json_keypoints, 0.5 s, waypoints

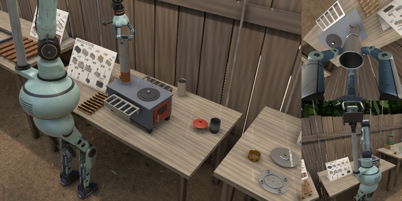R 323 -243 1150, 4 -10 -99, 91 42 0, 54, tips 0 -35 146, 30 17 146, -31 17 146. Base. Camera -901 -1374 1902, 65 49 -58, 61 -79 0
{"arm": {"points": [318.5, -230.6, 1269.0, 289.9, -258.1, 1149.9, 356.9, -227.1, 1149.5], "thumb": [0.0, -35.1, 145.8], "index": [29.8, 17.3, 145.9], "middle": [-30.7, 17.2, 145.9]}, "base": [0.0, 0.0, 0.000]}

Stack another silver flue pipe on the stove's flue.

{"arm": {"points": [318.1, -230.0, 1257.2, 296.7, -255.2, 1138.0, 350.4, -230.0, 1137.8], "thumb": [0.0, -12.4, 137.5], "index": [1.9, 1.5, 132.5], "middle": [-2.6, -0.3, 132.0]}, "base": [-0.1, -0.1, 0.000]}
